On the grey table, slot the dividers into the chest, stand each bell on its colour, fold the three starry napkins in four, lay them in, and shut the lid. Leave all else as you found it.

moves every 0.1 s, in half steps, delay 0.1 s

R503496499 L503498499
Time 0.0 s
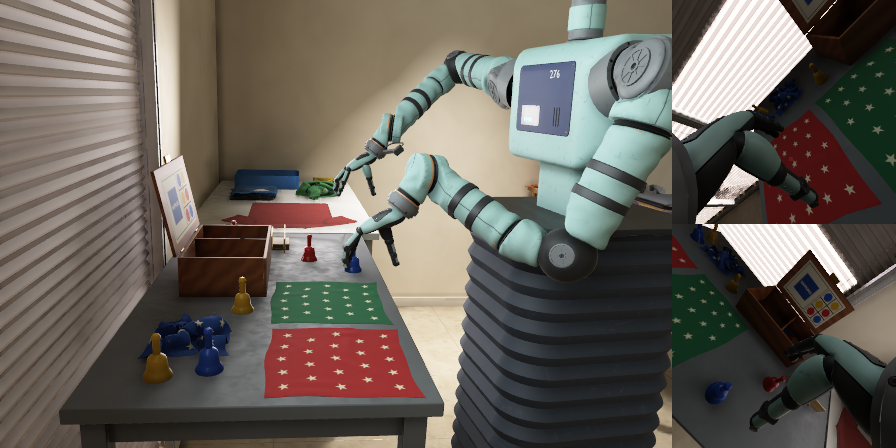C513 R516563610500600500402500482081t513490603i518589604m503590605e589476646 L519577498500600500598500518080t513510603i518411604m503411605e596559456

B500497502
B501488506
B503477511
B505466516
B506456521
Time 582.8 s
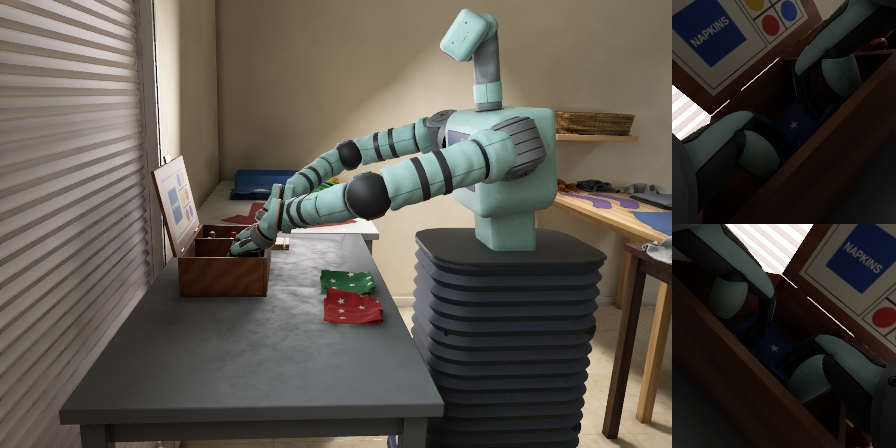C513 R445609583502598478403496474025t513520604i518558605m503558605e512541652 L446608565498597522599505489024t513479604i518442605m503442605e518544500

hold
R503496499
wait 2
R504490499 L503490499501500498500
R504482499501500498500 L503480497
R504472499501500496500 L505472497499500496500
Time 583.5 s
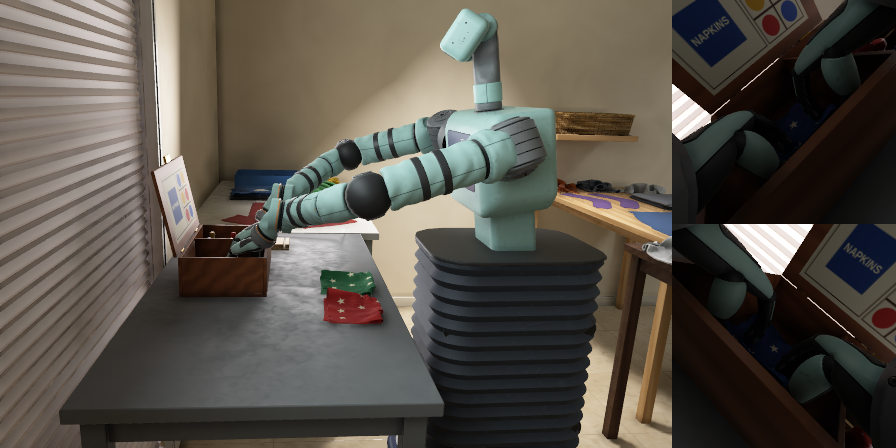C513 R445608583502598478403496474025t513520604i518558605m503558605e512541653 L446608565499597523599504489024t513479604i518442605m503442605e518544499

R504464499499500496500 L505466497500500494500
R504460499 L505462497
R504460499501500496500 L503460497501502496500
R503458499 L503458497
R505460497 L504458499501500498500
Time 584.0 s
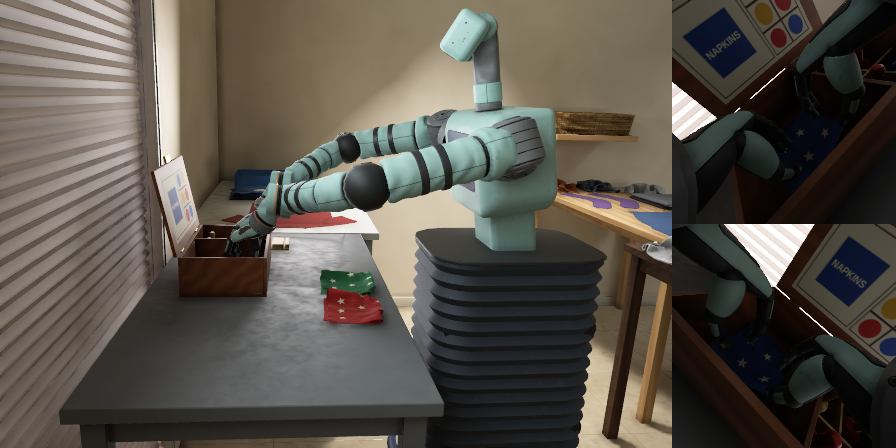C513 R445598583505597478403500474025t513520604i518558605m503558605e511534654 L446598564503597523599500488024t513479604i518442605m503442605e517537496

R505460497499498497500 L504460499
R505460497 L505460497499500497500
R506460495501500498500 L505460497
R508460496501500496500 L507462498501500496500
R511462497501500496500 L512462495501500496500e495474496
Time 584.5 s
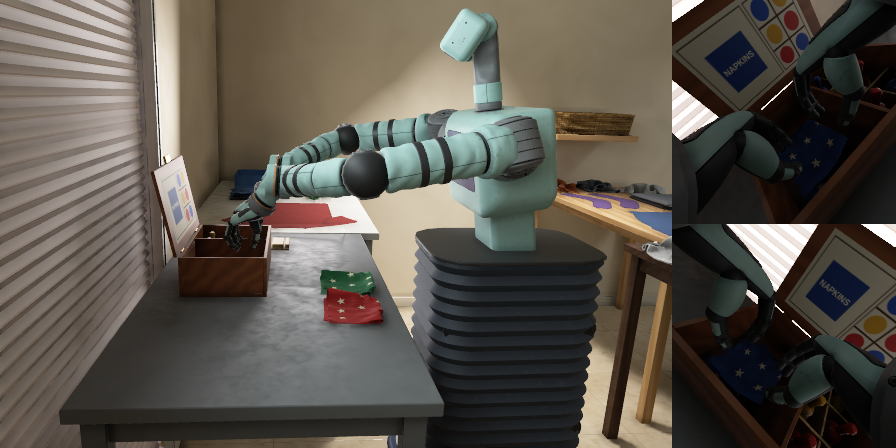C513 R446588583507597478403502474025t513520604i518558605m503558605e511528656 L447588564505597522599498489024t513479604i518442605m503442605e516532494

R515462498501500496500 L516462497499500496500
R515466498499500496500 L516466497499500496500
R516470497499500496500 L515470498501500496500
R513478498 L513478500501500496500
R509486499501500498500 L507484498
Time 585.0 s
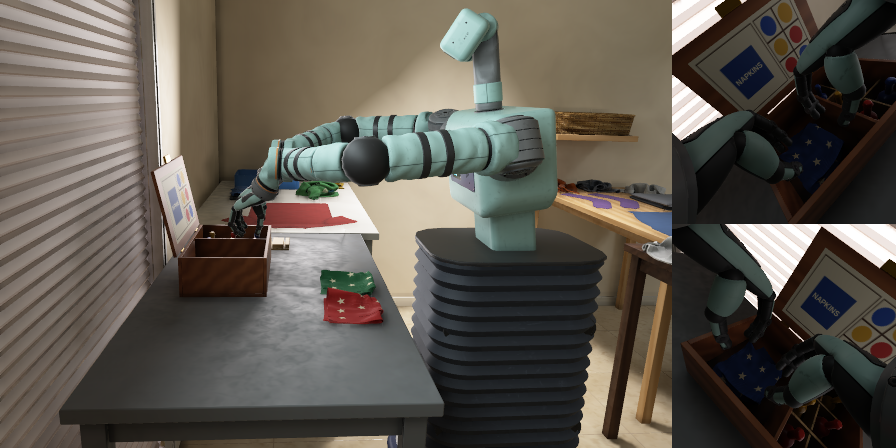C513 R449580582511597478404505474025t513520604i518558605m503558605e511524657 L450580564508597523599494489024t513479604i518442605m503442605e516526492

R504492499
L504496499
R503496499
hold
L503496499
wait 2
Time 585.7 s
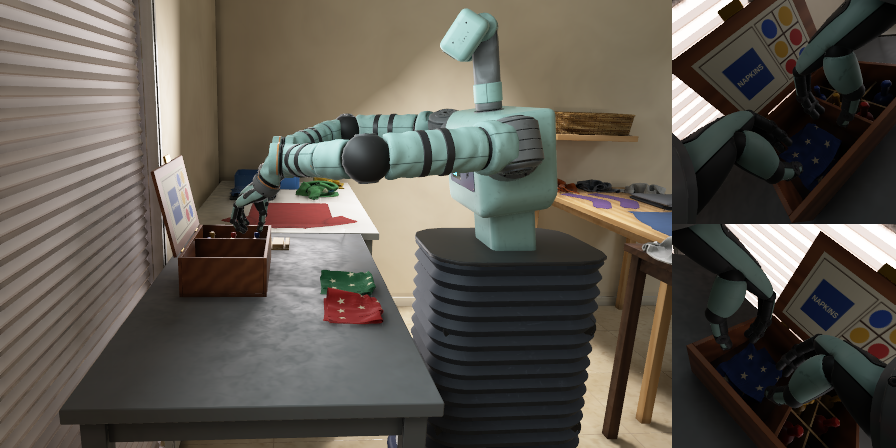C513 R450578582512597478404506474025t513520604i518558605m503558605e511523657 L451578564509597523599493489024t513479604i518442605m503442605e516525491

R516494501t500497500i500504500m500503500e503490505 L517492499t500503500i500497500m500497500
R533488502t500494500i500506500m500506500 L535488496t500506500i500494500m500494500
R552484501499500502500 L552486493501500503500t500506500
R565486499 L567488494501500504500
R571492499499500502500 L573492493
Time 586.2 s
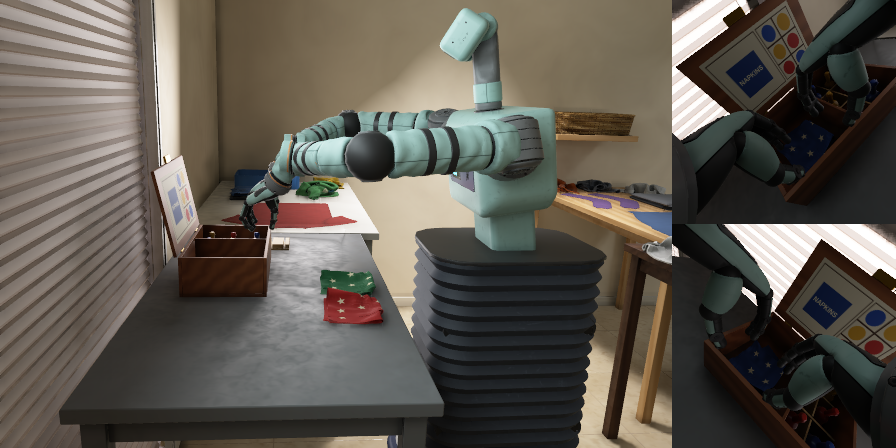C513 R458576582511597478404505474035t513515604i518563605m503563605e513520661 L459576563507597524599495489035t512484604i518437606m503436605e517524487

R576500498 L575498494499500502500
R576506497499500502500 L577506495
R575510496 L577512495500500500500
R575516496502500501500 L576518497499500502500
R577520495501500503500 L576520497
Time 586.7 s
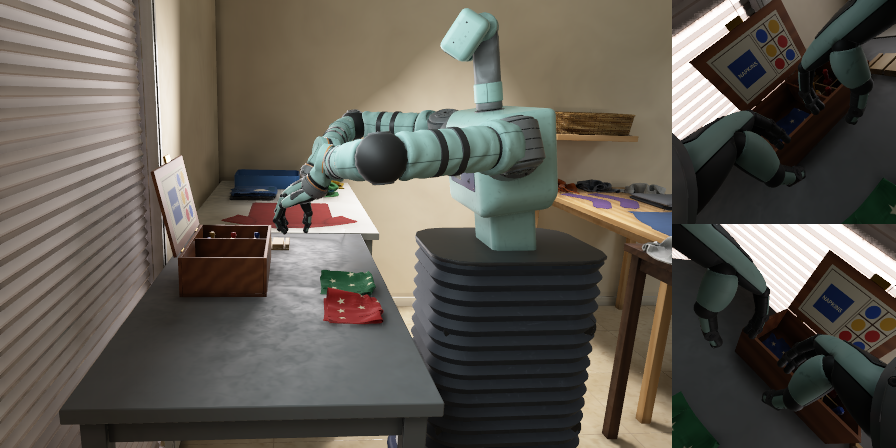C513 R480579582508597478403502474037t513515604i518563605m503564605e517521669 L482579561504597523599498489036t512485604i518436606m503436605e521524476

R575520494 L575522496
R575522496 L574522498499500502500
R574524498500500500500 L574524498e504520495
R571526499499500502500e501526498 L571526499e503520499
R571528499 L571528499500502500500
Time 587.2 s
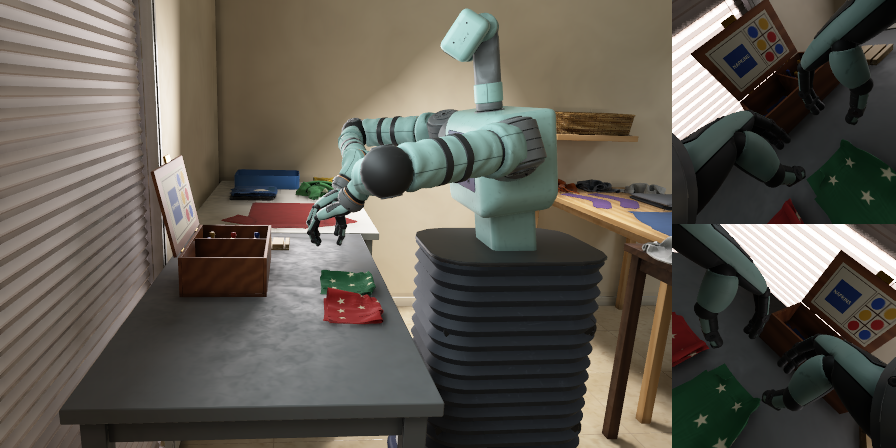C513 R499585581506597478403500475037t513515604i518564605m503564605e518526670 L500585560502597523599500489036t512485604i518436606m503436605e523529474

R571530499 L571530501
R570534499 L569536500
R563538499 L565538501499500502500
R552538501501500503500 L554538502
R543536503 L543538503e507538513
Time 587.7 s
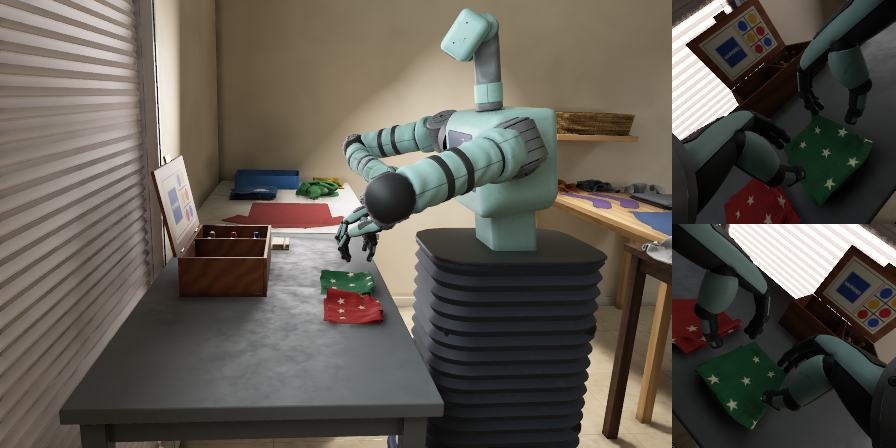C513 R517595581505597478403500475037t513515604i518564605m503564605e519538668 L518595561501597523599501489036t512485604i518436606m503436605e525541475

R531530501 L530530503
R518520502 L518518502
R510508501 L508508500
hold
L503498499
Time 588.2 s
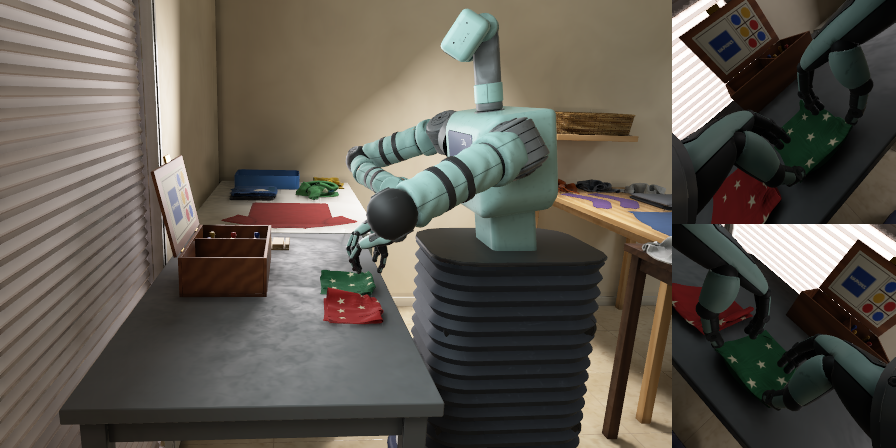C513 R523601581505597478403499475037t513515604i518564605m503564605e522547668 L524602561501597523599501489036t512485604i518436606m503436605e527548478

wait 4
R501498498
L500498500
R500498500
hold
hold
hold
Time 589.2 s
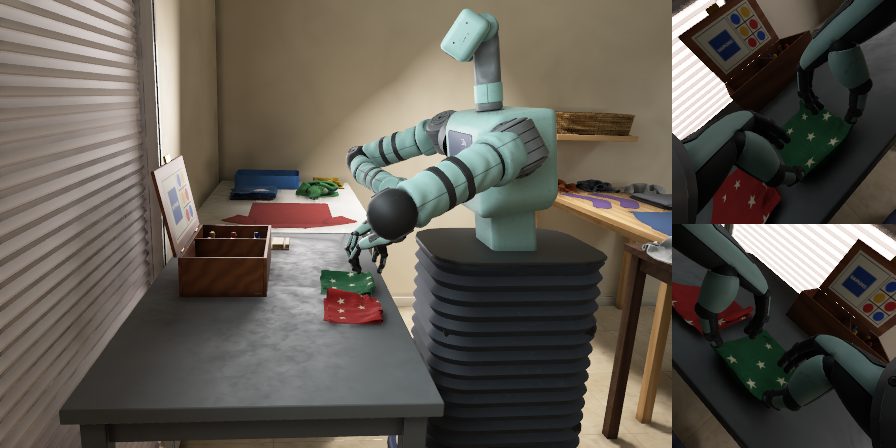C513 R522602581505597478403499475037t513515604i518564605m503564605e522547668 L524602561502597523599501489036t512485604i518436606m503436605e527548477

R504504501 L503502503
R506510502499498502500e504502501 L505510506499500502500
R510516503499498504500e506508502 L506516508499500504500
R509522505499500504500 L505522510499500504500
R507526504 L503526509499500504500
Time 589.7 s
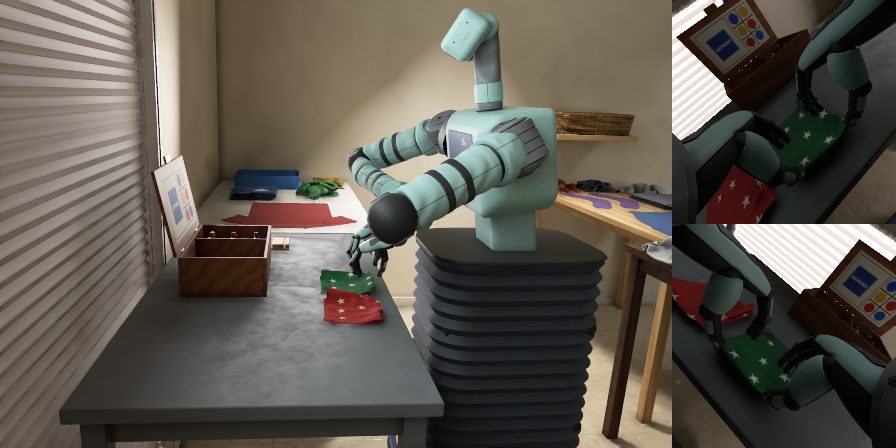C513 R523605582503597478404497474037t513515604i518564605m503564605e523548668 L524605563500597522599503489036t512485604i518436606m503436605e527550479

R506526502499500502500 L505526506
R504526501 L503524503
R502522501 L502522501e503508503
R503514499 L502516501e501504504
R503508499 L502508501e499502502
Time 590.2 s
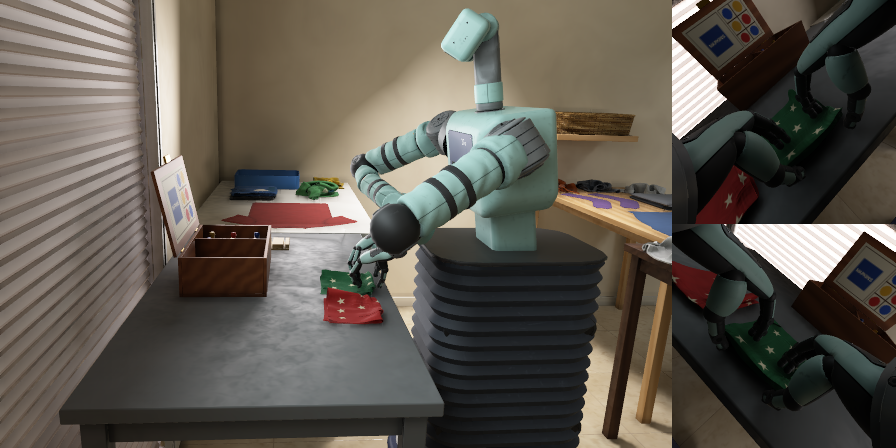C513 R524612582502597477404496474037t513515604i518564605m503564605e526553669 L525612564499598522599504489036t512485604i518436606m503436605e529556481

hold
hold
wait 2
R501498498t500504500i500498500m500497500 L502500501t500496500i500504500m500503500
R501500498t500506500i500496500m500495500 Lt500494500i500506500m500505500
Rm500495500
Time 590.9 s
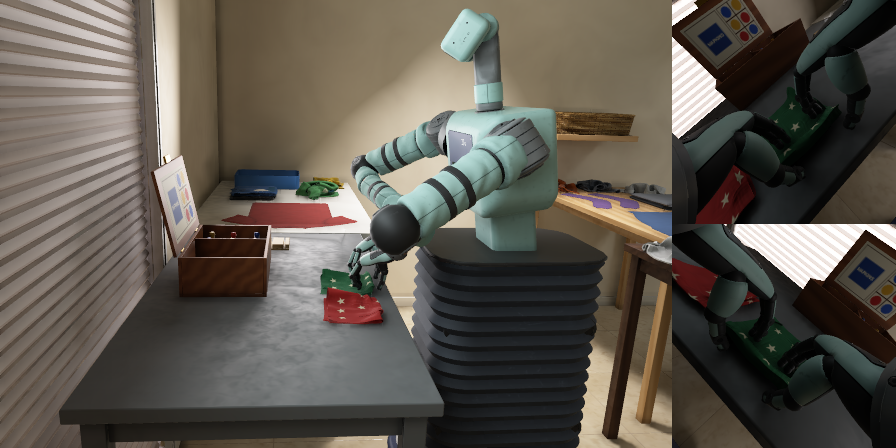C513 R524613582502597477404496474036t513515604i518563605m503563605e526554668 L525613564499598522599504489035t513485604i518437606m503436605e529556482

Rt500505500i500496500m500495500 Lt500496500i500506500m500505500
Rt500504500i500496500m500495500 Lt500496500i500506500m500505500
Rt500504500m500495500 Li500506500m500505500
Rt500504500i500496500m500495500 Lt500496500i500506500m500505500
Rt500504500i500496500m500495500 Lt500496500i500506500m500505500
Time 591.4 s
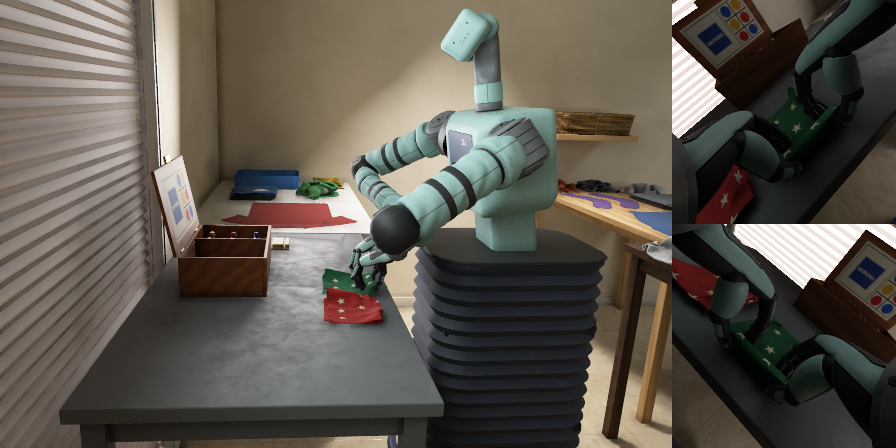C513 R524614582502597477404496474020t513523605i518557605m503555605e526554668 L525614564499598522599504489018t513477604i518447606m503445605e529556482

Rt499504500m500495500 Lt500496500i500506500m500505500
Rt499504500i500496500m500495500 Lt500496500i500507499m500505500
Rt500505500i500496500m500495500 Lt500496500i500507499m500505500
Rt500505500i500496500m500494500 Lt500495500i500506499m500505500
Rt500505500i500496500m500494500 Lt500495500i500505499m500505500
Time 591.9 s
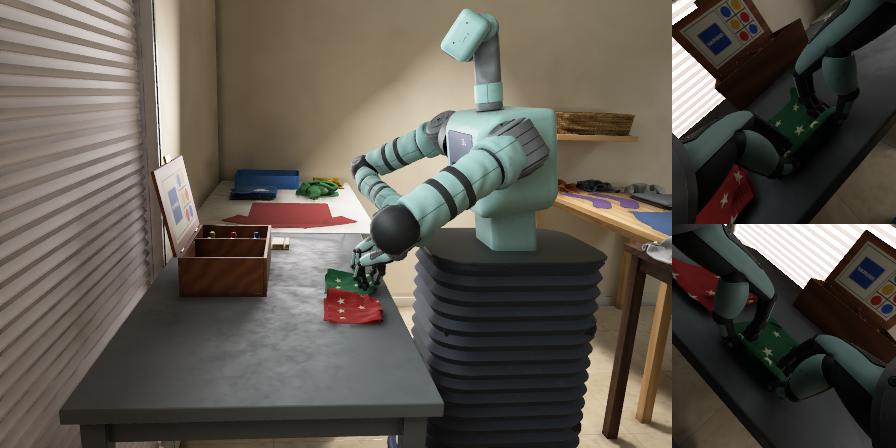C513 R524614582502597477404496474009t513529605i518551605m503548606e526554668 L525614564499598522599504489006t513473605i518455605m503451605e529556482

R502498501t500505500i500496501m500494500 Lt500494500i500505499m500505500
Rt500506499i500496500m500494499 Lt500493500m500505500
Rt500507500i500494500m500493499 Lt500496499m500506499
Rt500505500i500493499m500498499 Lt500495499i499503499
Rt500503498i500492498 Lt500486496i499508497m501505497
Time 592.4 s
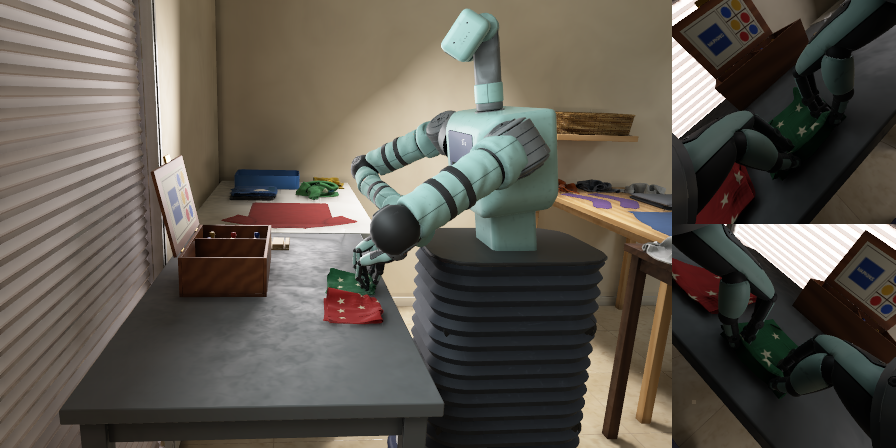C513 R524613582502597477404496474001t513531606i518547606m503543607e526554668 L525613564499598522599504489002t513471606i518457606m503456607e529556482

Rt499510497m501493497 Lt501479493i498512495m501506497
Rt500519494i498489496m501491496 Lt502474490i498516493m501508496
Rt501526491i498485494m501489495
Rt501529490i498483493m501489495
L501500498
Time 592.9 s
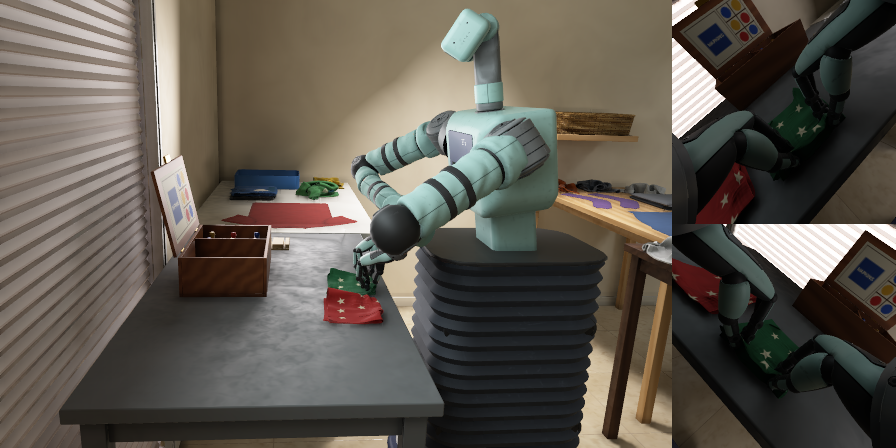C513 R524613582502597477404496474000t514532606i515544606m506542607e526554668 L525613564499598522599504489000t513470606i517458605m503457606e529556482

hold
hold
hold
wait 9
R500494500 L501494498
R498486499 L499486497
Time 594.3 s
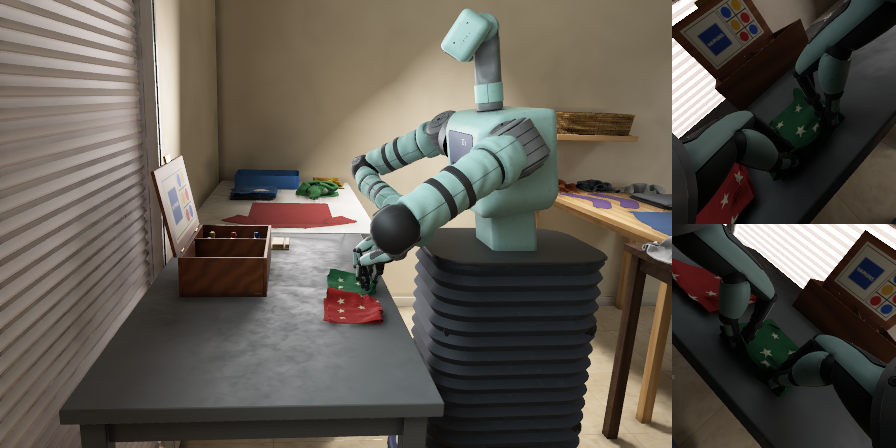C513 R524613582502597477404496474000t516532606i516544606m507543608e526554668 L525613564499598522599504489000t513470606i517458605m503457606e529556482

R494478498501500498500e486478498 L494478498501498498500
R490468499501500496500 L492470498501498496500
R486460498501500496500 L490460497501500496500e488466492
R484454497501500496500 L487454496e484458491
R482452498 L482452497501500496500e486458491
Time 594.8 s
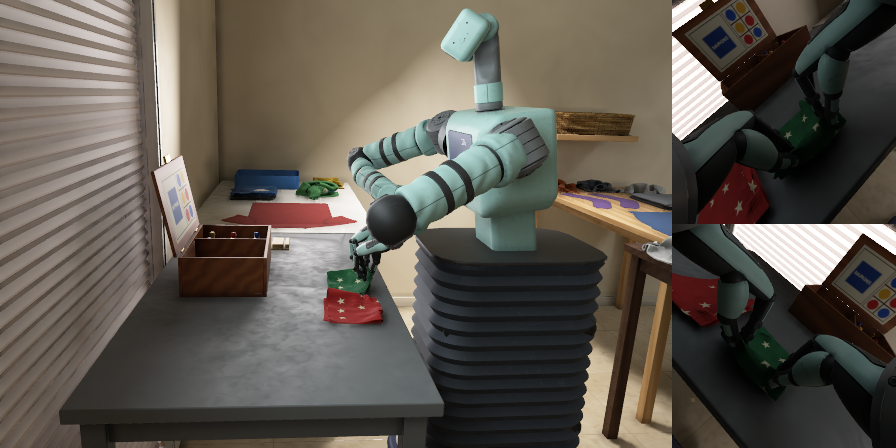C513 R521605582505597478403499474000t516532606i516544606m507543608e523548668 L522605564501597523599502489000t513470606i517458605m503458606e527551480

R480452498501500498500 L480452498e486458490
R475452499501500496500 L478452497501500498500e488456492
R475454499 L476454497501500498500
R475454499501500498500 L475454499501500498500
R473454498 L473454498501500498500
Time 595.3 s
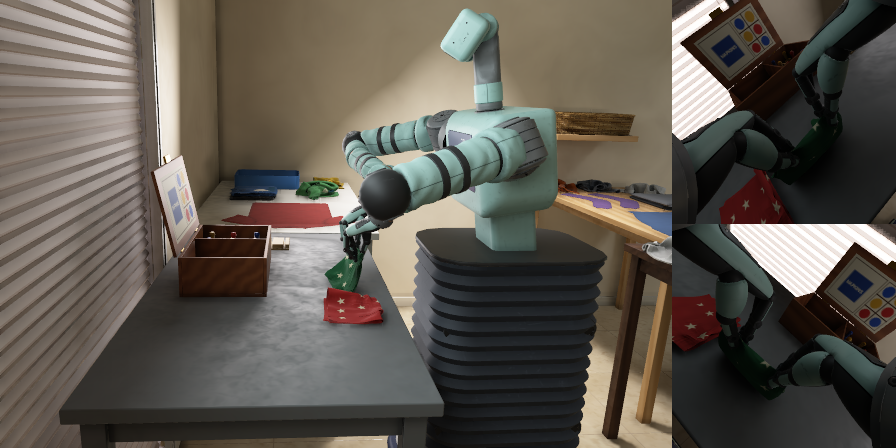C513 R513592581508597479404502474000t516532606i516544606m507543608e518534669 L515592563504597523599499489000t513470606i517458605m503458606e523537478

R471456499 L471456497
R471456499 L471456497
R471458499 L471456499499500502500
R469458499499500502500 L469458499
R467460498 L467460498499500502500
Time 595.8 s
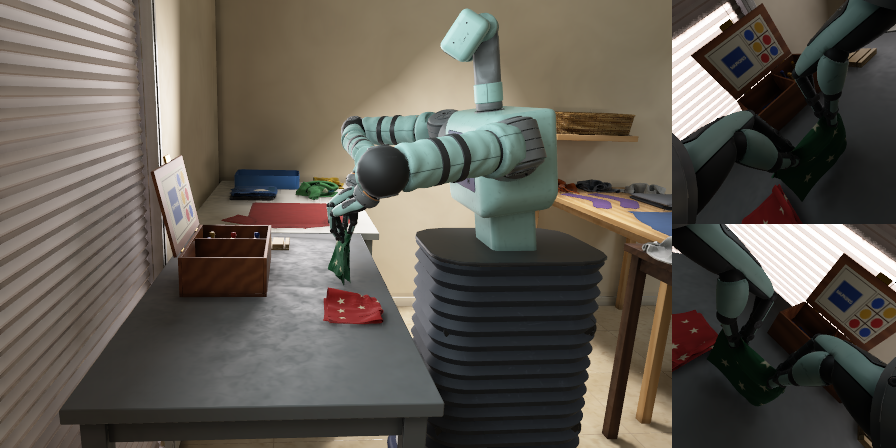C513 R505581581508597479404502474000t516532606i516544606m507543608e518525670 L507581563504597523599499489000t513470606i517458605m503458606e522529477

R466460500499500502500 L467460498
R466462500 L465462498501500503500
R465464499499500504500 L465464499
R462464501501500504500e501472498 L463464499499500504500
R462464501 L463462499
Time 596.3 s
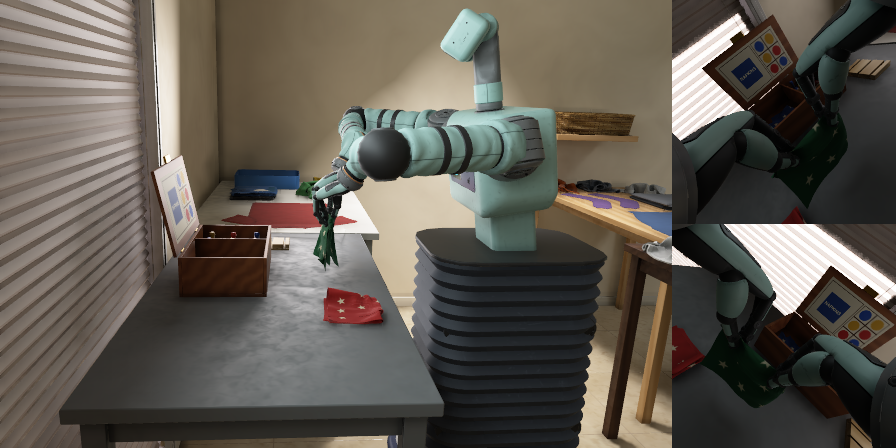C513 R495572581506597478404500474000t516532606i516544606m507543608e518517671 L496571563502597523599500489000t513470606i517458605m503458606e522522475

R460464500499500502500 L463464499
R462466501499500504500 L463468499501500503500e499480502
R479478500 L477478499
R496492501
L503498499499500502500
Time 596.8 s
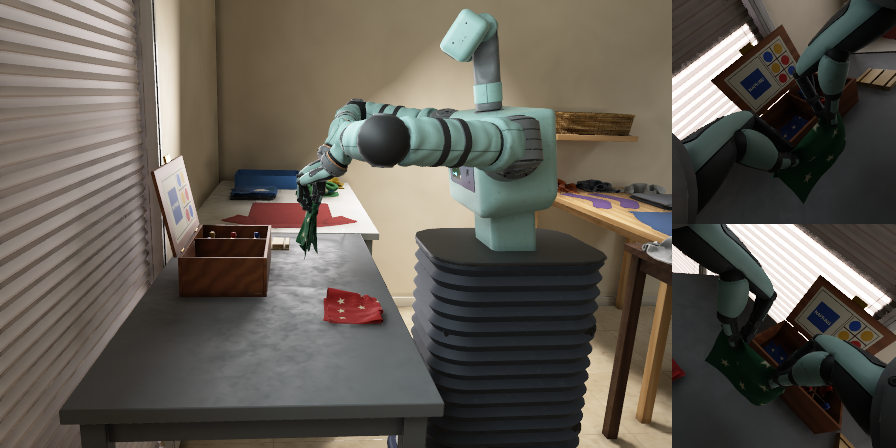C513 R486564581504597478404498474000t516532606i516544606m507543608e519511670 L487564563501597523599502489000t513470606i517458605m503458606e521516476

hold
L503498499
R489490501 L490490499
R470478503499502502500 L470478501499500502500
R460472502 L460474502
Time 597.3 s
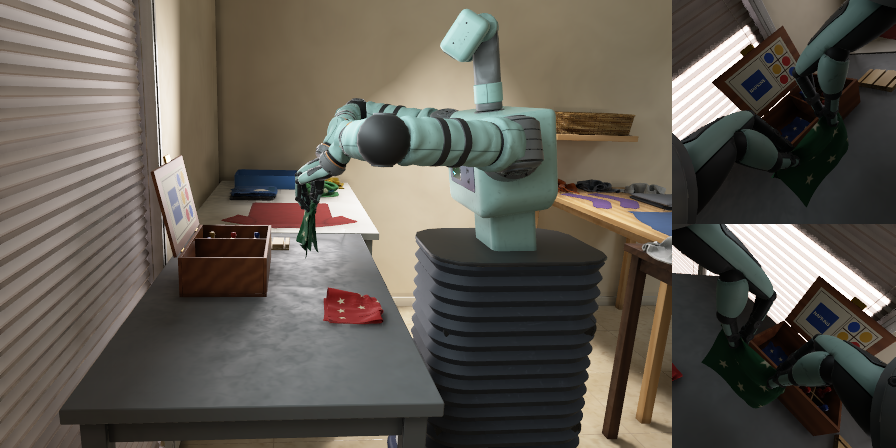C513 R484563581504597478404498474000t516532606i516544606m507543608e519511670 L485563563500597523599502489000t513470606i517458605m503458606e521516476

R455474503499500502500 L456476501499500504500
R456480501501500504500 L456480501
R456484501 L456484501
R454488500499500504500 L454488498501500504500
R452490500 L453490498
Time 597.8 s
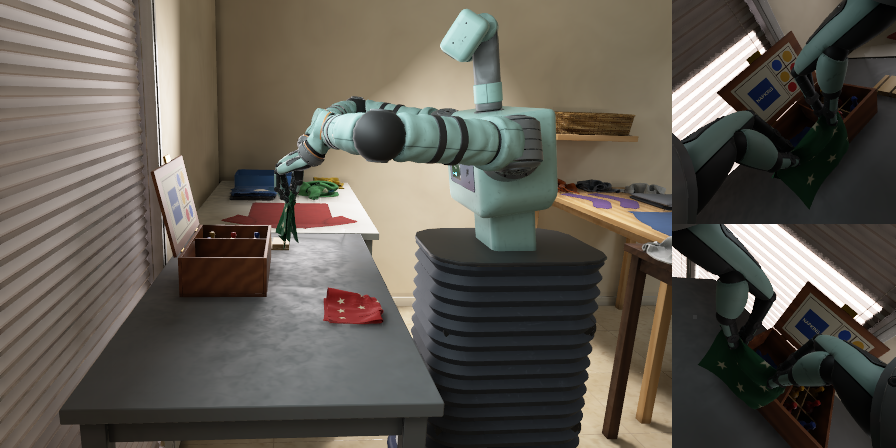C513 R471558582502598478403496474000t516532606i516544606m507543608e518510669 L472558564498598522599504489000t513470606i517458605m503458606e520514479

R451492502 L450490499
R449492501501500504500 L449492501499500504500
R449494501 L450492499
R451494502499502504500 L450492499501500504500
R452494500 L452494500
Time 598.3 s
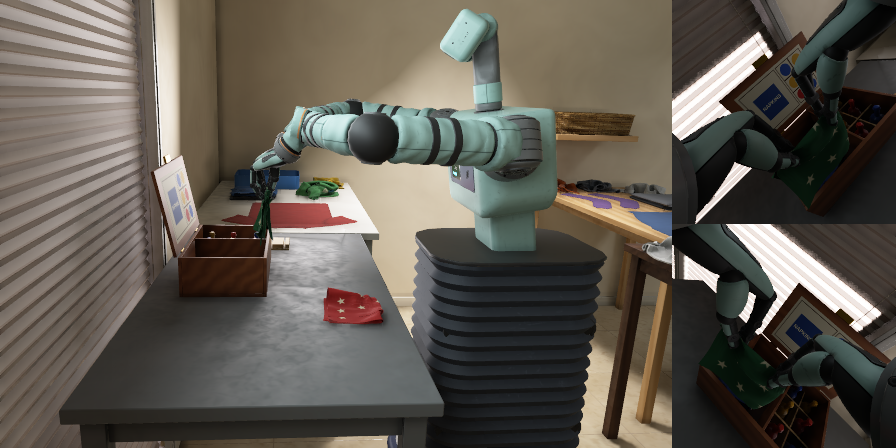C513 R456557582500598478404494474000t516532606i517544606m507543608e515511664 L458557564496598521599506489000t513470606i517458605m503458606e518516484

R454496500499500504500 L454496498501500504500
R454502500 L454504498
R456512499501500504500 L457512497501500504500
R462520501500500506500 L461518498500500506500
R466522500e490516478 L465522498
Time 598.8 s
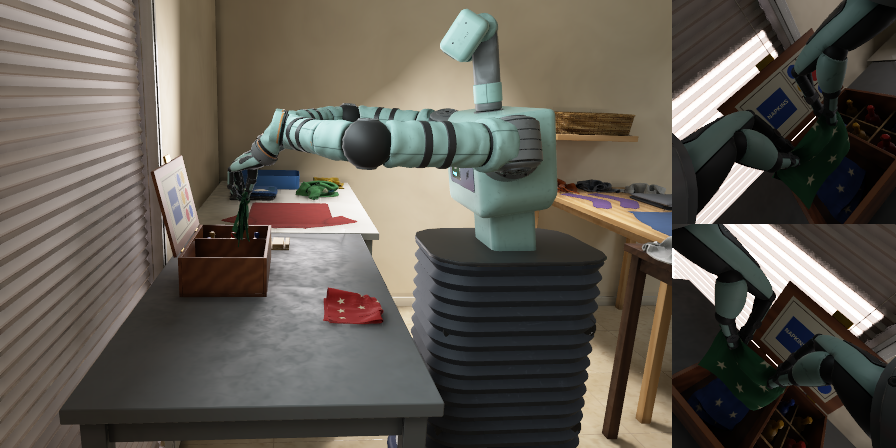C513 R442560582497597477404491474000t516532606i517544606m507543608e511516658 L443560564493597522599510488000t513470606i517458605m503458606e515520492

R475520501 L473520498
R485514500501502504500 L484512497499498504500
R494506500 L494506498
R500500500
R502498501500500500500
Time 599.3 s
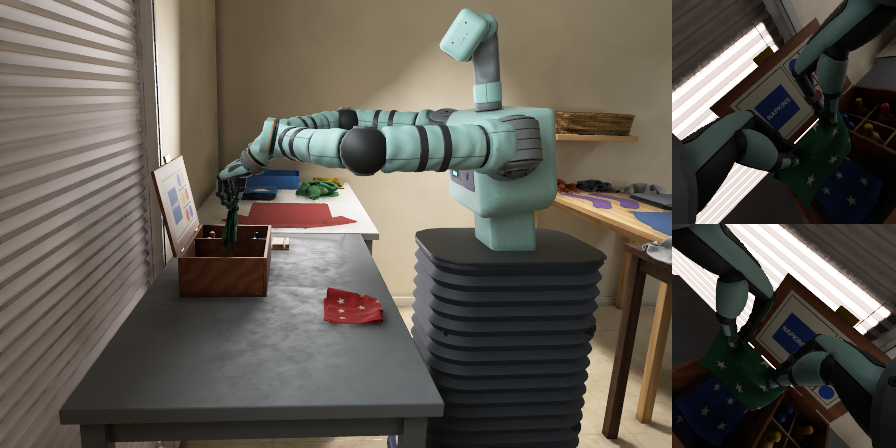C513 R437563582494597477404489475000t516532606i517544606m507543608e510518655 L439563564491597521599511489000t513470606i517458605m503458606e515522495

hold
hold
hold
hold
hold
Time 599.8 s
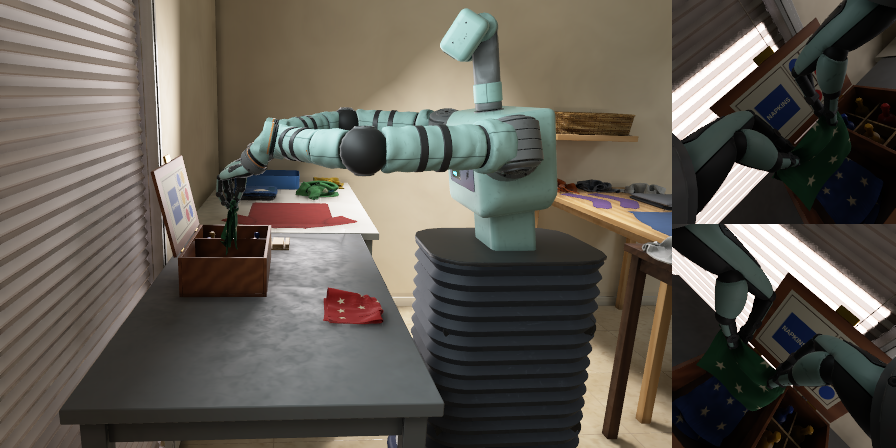C513 R437563582495597477404489474000t516532606i517544606m507543608e510518655 L439563564491597521599511489000t513470606i517458605m503458606e515522495

R508500500501500498500 L507500498501500498500
R514504502500500494500 L513504500502500494500
R518508502500500492500 L518508502502502492500
R522512503501500490500 L522512503501502490500
R526514504500500487500 L523514501502500488500
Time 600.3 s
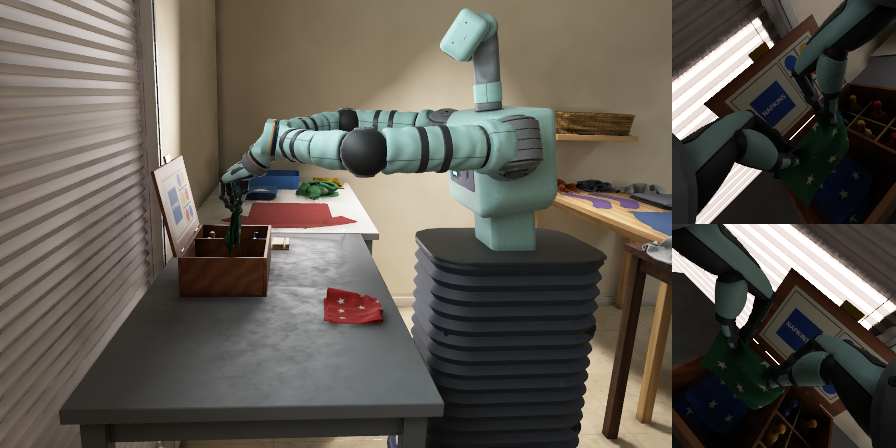C513 R440565582499597478404493474000t516532606i517544606m507543608e510518656 L441565564496597522599507488000t513470606i517458605m503458606e515523494

R525514506500498487500 L524514503502500486500
R524514505502498488500 L524514503502500486500
R524514503502500486500 L524514503502500486500
R525516501500500485500 L525516501502500486500
R527516502500500485500 L527516500500500485500
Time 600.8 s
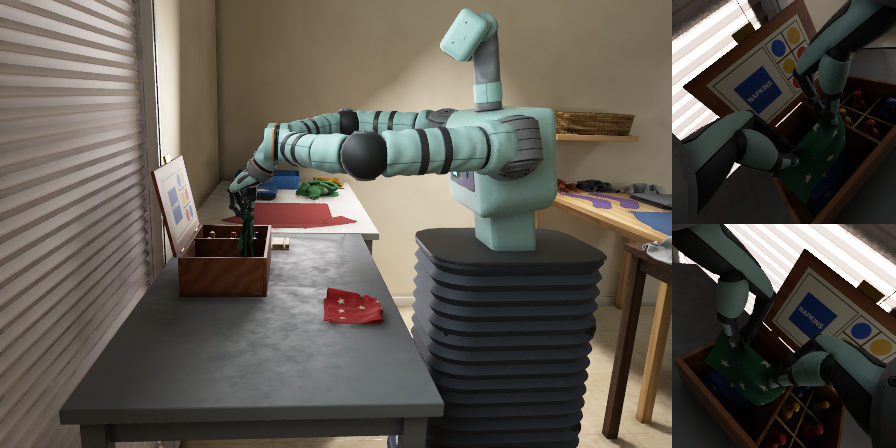C513 R447571584513597478404507474000t516532606i516544606m507543608e511519657 L448571565510597524599493489000t513470606i517458605m503458606e515525494

R527516502502500486500 L527516502500500485500
R524518503502500486500 L525518501500500485500
R518518502500500485500 L519518500502500486500
R513518500500500487500 L513518500502502488500
R502522501500500492500 L503522499
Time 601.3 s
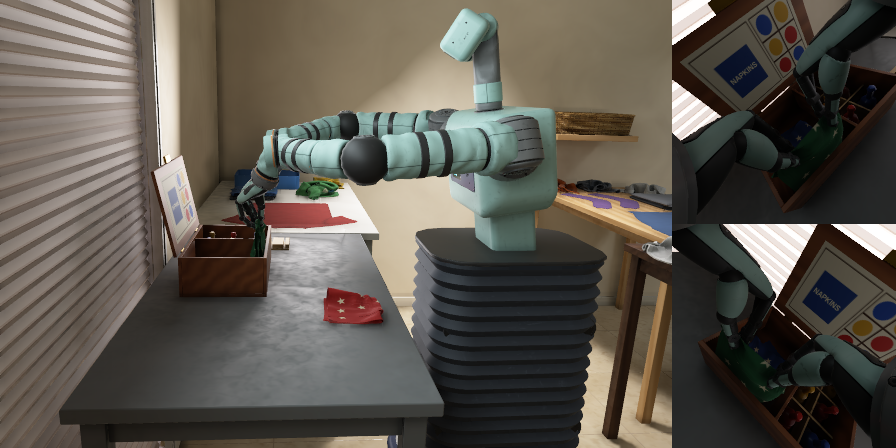C513 R453577584526594479406520474000t516532606i516544606m507543608e511521657 L454577566522594525597480488000t513470606i517458605m503458606e515527495

R492522500 L492524498501500498500
R486516498 L484516497
R480508498501500503500 L480508496499500502500
R475504499501500504500 L478504497
R473502498 L474502496499500504500
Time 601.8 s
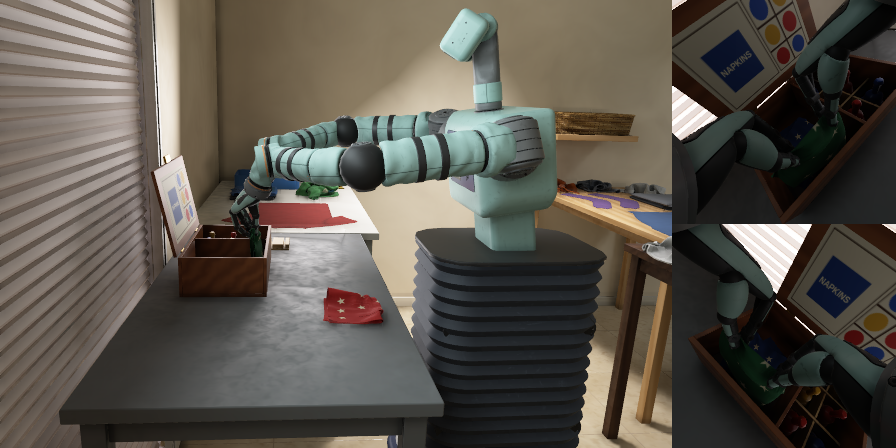C513 R448581584527594479406521474000t516532606i516544606m507543608e510524654 L450582566523594525597479488000t513470606i517458605m503458606e515530498

R473504498501500504500 L472504496500500506500
R474506496500500508500 L474504496500500506500
R476508497500500508500 L476506497500500508500
R477508499500500508500 L478508497500498508500
R480510498499500510500 L480510498500498508500
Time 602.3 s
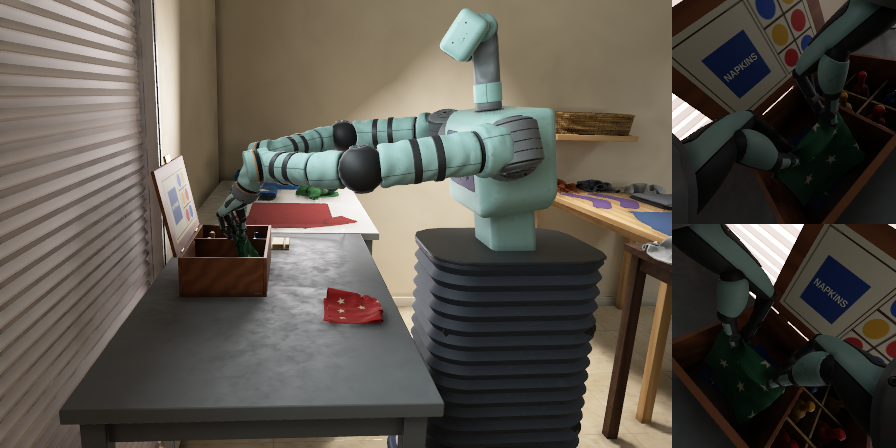C513 R440584583522595479405516474000t516532606i517544606m507543608e508527649 L441584565518595524598484488000t513470606i517458605m503458606e514532504

R480512498499500510500 L480512496499500510500
R480512496499502510500 L482514497498500512500
R482514497499502510500 L482514497498500512500
R486514498499500510500 L486514498499500510500
R490514499499500510500 L490514497500500508500
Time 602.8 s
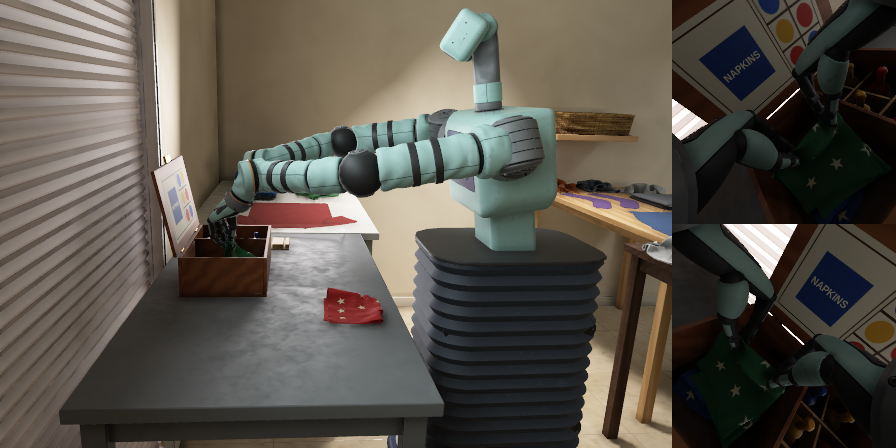C513 R434589583513597478404507474000t516532606i516544606m507543608e508531645 L435589565509597523599493488000t513470606i517458605m503458606e515534508

R494510500500500508500 L494510498500500506500
R496504499 L498504499501500504500
hold
L503496497
R504496499
hold
